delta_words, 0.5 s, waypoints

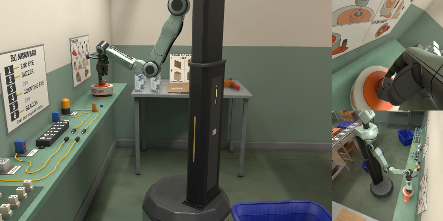R -444 425 2213, -1 100 0, -20 0 98, 17, tips 25 31 148, 21 80 150, 8 54 76, -13 52 67. Base. Camera 533, 0 28 96, 100 -1 0

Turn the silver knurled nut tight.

R right 2 up 1 close 17t500517495i502479493m500500500r500500500 B500500500
